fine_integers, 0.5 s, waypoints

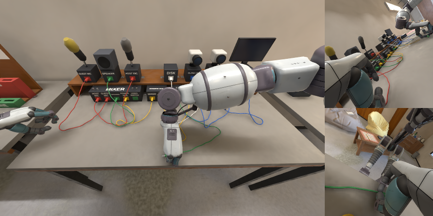R 434 -44 6, -1 0 -100, -100 5 1, 0, tips 24 46 133, 28 66 135, 9 55 81. L 550 511 67, 32 -39 -86, -54 68 -51, 9, tips 24 -38 133, 26 -79 135, 8 -54 93. Base. Head 0 45. Camera 246 0 483, 71 0 -71, 0 -100 0
43408,-4399,622,21671,-22717,-82,0,2387,4638,13316,2810,6637,13529,882,5518,8118,54975,51098,6673,-9447,27133,-7335,869,2401,-3765,13339,2606,-7924,13499,838,-5425,9267,0,0,0,4,7849

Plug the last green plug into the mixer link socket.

47590,-1169,5249,18313,-25583,-149,0,2392,4970,13197,2865,6299,13333,881,5469,8164,54980,51109,6696,-9446,27132,-7335,925,2431,-3798,13379,2633,-7969,13522,807,-5355,9227,0,-2,-1,7,7847
